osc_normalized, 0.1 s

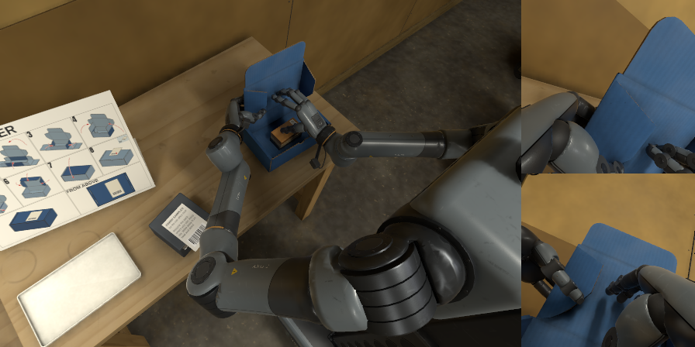R 552 -63 910, 83 24 -51, 54 -10 83, 95, tips 19 -8 123, 29 103 124, 6 104 124, -18 104 121. L 602 -10 930, -3 -93 -37, -100 4 -1, 23, tips 17 -27 123, 25 -65 124, 6 -68 124, -14 -64 121. Base. Camera 130 406 1694, 34 -33 -88, -62 -78 5

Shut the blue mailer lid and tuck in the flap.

[0.000, 0.000, 0.000, 0.000, 0.000, 0.000, -1.00, 0.000, 0.000, 0.000, 0.000, 0.000, 0.000, 0.000, 0.000, 0.000, 0.000, 0.000, 0.000, -0.008, 0.008, 0.002, 0.000, 0.000, 0.000, 0.68, 0.000, 0.000, 0.000, 0.000, 0.000, 0.000, 0.000, 0.000, 0.000, 0.000, 0.000, 0.000, 0.000, 0.000, 0.000]
